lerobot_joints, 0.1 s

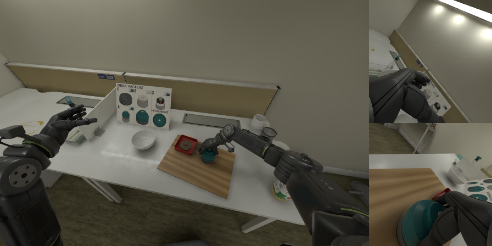R joints 50 35 -68 58 102 -56 -76, 549 -197 57, 0 -2 -100, 18 98 -2, 81, tips 13 -12 103, 18 89 104, 4 87 105, -11 82 103, -24 83 89. L joints 7 19 22 144 38 -70 86, 475 255 459, 67 -73 -11, -74 -68 4, 81, tips 13 10 103, 18 -89 104, 3 -89 105, -11 -90 102, -24 -88 86. Torso joints 795. Base. Camera 132 -8 719, 72 -8 -69, -11 -99 0
{"right_j1.pos": 50.3, "right_j2.pos": 35.1, "right_j3.pos": -68.5, "right_j4.pos": 57.8, "right_j5.pos": 101.5, "right_j6.pos": -56.3, "right_j7.pos": -75.9, "right_grip.pos": 100, "right_thumb_x.pos": 12.9, "right_thumb_y.pos": -11.9, "right_thumb_z.pos": 102.7, "right_index_x.pos": 18.2, "right_index_y.pos": 89.2, "right_index_z.pos": 104.2, "right_middle_x.pos": 3.8, "right_middle_y.pos": 86.5, "right_middle_z.pos": 105.3, "right_ring_x.pos": -10.8, "right_ring_y.pos": 81.8, "right_ring_z.pos": 102.6, "right_little_x.pos": -23.8, "right_little_y.pos": 82.8, "right_little_z.pos": 88.5, "left_j1.pos": 6.6, "left_j2.pos": 18.6, "left_j3.pos": 21.8, "left_j4.pos": 143.7, "left_j5.pos": 38.2, "left_j6.pos": -69.6, "left_j7.pos": 86.1, "left_grip.pos": 100, "left_thumb_x.pos": 12.6, "left_thumb_y.pos": 10.3, "left_thumb_z.pos": 103.3, "left_index_x.pos": 17.8, "left_index_y.pos": -89.0, "left_index_z.pos": 104.3, "left_middle_x.pos": 3.3, "left_middle_y.pos": -89.5, "left_middle_z.pos": 105.3, "left_ring_x.pos": -10.6, "left_ring_y.pos": -90.1, "left_ring_z.pos": 102.1, "left_little_x.pos": -23.7, "left_little_y.pos": -87.9, "left_little_z.pos": 85.7, "t1.pos": 794.7, "forward.pos": 0.0, "left.pos": 0.0, "turn_left.pos": 0.0}

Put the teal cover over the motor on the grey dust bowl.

{"right_j1.pos": 47.6, "right_j2.pos": 43.4, "right_j3.pos": -74.6, "right_j4.pos": 76.1, "right_j5.pos": 77.5, "right_j6.pos": -33.6, "right_j7.pos": -22.4, "right_grip.pos": 89, "right_thumb_x.pos": 12.9, "right_thumb_y.pos": 26.1, "right_thumb_z.pos": 105.7, "right_index_x.pos": 16.2, "right_index_y.pos": 68.3, "right_index_z.pos": 108.2, "right_middle_x.pos": 3.8, "right_middle_y.pos": 72.5, "right_middle_z.pos": 106.3, "right_ring_x.pos": -9.9, "right_ring_y.pos": 76.8, "right_ring_z.pos": 103.6, "right_little_x.pos": -23.7, "right_little_y.pos": 82.6, "right_little_z.pos": 88.6, "left_j1.pos": 6.9, "left_j2.pos": 18.6, "left_j3.pos": 21.4, "left_j4.pos": 143.3, "left_j5.pos": 37.9, "left_j6.pos": -69.7, "left_j7.pos": 86.1, "left_grip.pos": 100, "left_thumb_x.pos": 12.6, "left_thumb_y.pos": 10.3, "left_thumb_z.pos": 103.3, "left_index_x.pos": 17.8, "left_index_y.pos": -89.0, "left_index_z.pos": 104.3, "left_middle_x.pos": 3.3, "left_middle_y.pos": -89.5, "left_middle_z.pos": 105.3, "left_ring_x.pos": -10.6, "left_ring_y.pos": -90.1, "left_ring_z.pos": 102.1, "left_little_x.pos": -23.7, "left_little_y.pos": -87.9, "left_little_z.pos": 85.7, "t1.pos": 794.4, "forward.pos": 0.0, "left.pos": 0.0, "turn_left.pos": 0.0}
